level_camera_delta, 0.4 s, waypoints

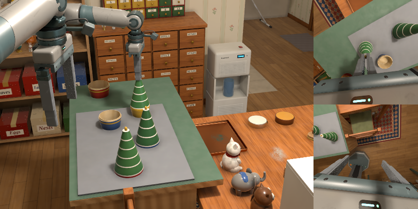R -243 468 883, 0 100 0, -14 0 -99, 128. L -102 748 1682, 1 100 0, -14 0 -99, 9. Base. Camera 947, -1 47 88, 100 3 0

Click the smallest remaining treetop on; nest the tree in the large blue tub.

R504500504500500500500 L475447483500500501491 B500500500
